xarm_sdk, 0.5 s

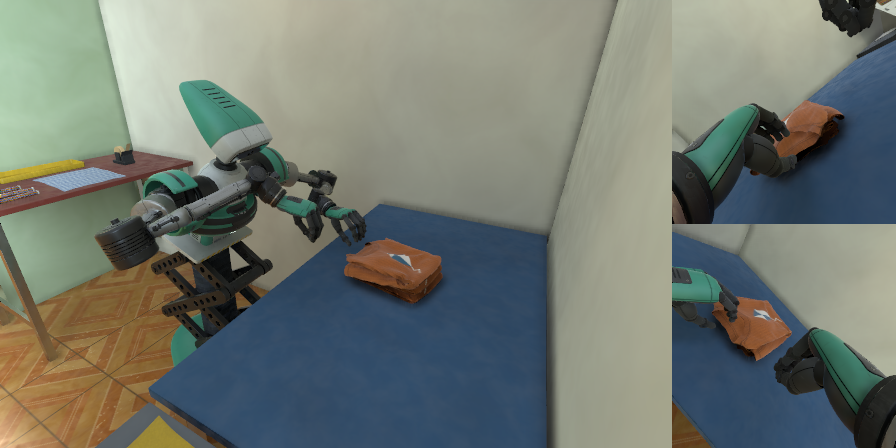R 508 -68 155, 25 10 -96, 90 35 27, 0, tips 14 39 123, 21 48 125, 4 49 125, -12 51 121, -28 53 109. L 547 104 75, 61 -18 -77, -73 24 -64, 31, tips 15 -24 125, 21 -70 126, 4 -70 125, -12 -70 121, -27 -72 109. Base. Camera 996 -801 585, -45 79 -41, 87 49 1
right.set_servo_cartesian([508.3, -68.0, 154.8, 164.5, -0.2, 111.6])
right.set_gripper_position(0)
right.move_thumb(13.8, 39.3, 123.3)
right.move_index(21.4, 48.4, 124.9)
right.move_middle(3.7, 49.4, 124.9)
right.move_ring(-12.5, 50.8, 121.4)
right.move_little(-27.7, 53.3, 109.4)
left.set_servo_cartesian([547.3, 103.6, 74.7, -140.1, 0.8, -107.5])
left.set_gripper_position(276)
left.move_thumb(14.8, -23.8, 124.8)
left.move_index(20.8, -69.9, 125.7)
left.move_middle(4.0, -70.1, 125.2)
left.move_ring(-12.4, -70.4, 121.4)
left.move_little(-27.3, -72.1, 109.2)
base.move(0.0, 0.0, 0.0)

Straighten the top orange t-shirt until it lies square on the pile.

right.set_servo_cartesian([508.5, -68.1, 154.7, 164.6, -0.2, 111.6])
right.move_thumb(14.3, 42.8, 122.1)
right.move_index(22.1, 49.9, 125.1)
right.move_ring(-12.5, 50.4, 121.3)
right.move_little(-27.6, 53.8, 109.4)
left.set_servo_cartesian([560.8, 102.4, 46.2, -130.2, 0.8, -106.2])
left.move_thumb(14.8, -23.2, 124.4)
left.move_index(20.8, -69.8, 125.7)
left.move_middle(3.8, -70.7, 125.0)
left.move_ring(-12.4, -71.1, 121.4)
left.move_little(-27.2, -72.0, 109.2)
